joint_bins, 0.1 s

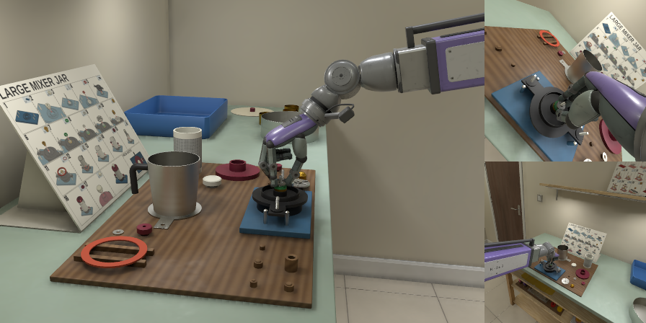R joints 5 77 32 20 -42 -31, 656 2 83, 2 2 -100, 97 26 3, 13, tips 15 33 122, 24 63 123, 6 60 122, -8 30 74, -17 32 66. Torso joints 694. Base. Camera 600 928 406, 14 -94 -30, -99 -15 2

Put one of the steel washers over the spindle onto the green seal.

128 128 129 129 127 125 36 128 126 128 127 129 128 128 128 128 128 128 128 127 128 127 128 128 128 128
